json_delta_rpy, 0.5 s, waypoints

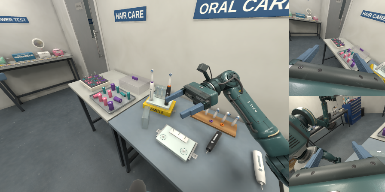R 392 -128 286, -25 91 -32, 97 22 -13, 93. L 413 464 392, 97 11 -19, 12 -99 4, 110. Base. Head -3 34. Camera 117 -5 520, 82 -4 -57, -5 -100 0

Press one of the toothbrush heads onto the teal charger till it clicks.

{"right": {"position": {"x": 29.3, "y": -78.3, "z": -32.1}, "rotation": {"roll": -15.8, "pitch": 4.9, "yaw": -13.4}, "grip": 0.28}, "left": {"position": {"x": 0.1, "y": 0.0, "z": -0.1}}, "base": {"forward": 0.0, "left": 0.1, "turn_left": 0.0}}
